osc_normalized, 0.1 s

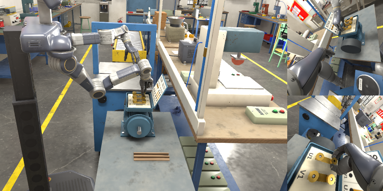R 568 -42 995, -1 0 -100, 52 86 -1, 18, tips 15 31 124, 24 64 125, 6 64 124, -10 40 62, -21 39 56. L 593 299 1093, 0 0 -100, -34 94 0, 96, tips 15 12 123, 21 -106 124, 4 -106 125, -13 -107 122, -28 -104 102. Base. Camera 10 -1350 1631, 36 83 -42, 93 -37 5

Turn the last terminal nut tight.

[0.000, 0.000, 0.000, 0.000, 0.001, -0.328, 0.93, 0.000, 0.000, 0.000, 0.000, 0.000, 0.000, 0.000, 0.006, 0.004, 0.000, 0.000, -0.010, 0.000, 0.000, 0.000, 0.000, 0.000, 0.000, 0.000, 0.000, 0.000, -1.00, 0.000, 0.000, 0.000, 0.000, 0.000, 0.000, 0.000, 0.000, 0.000, 0.000, 0.000, 0.000, 0.000, 0.000, 0.000, 0.000, 0.000, 0.000]
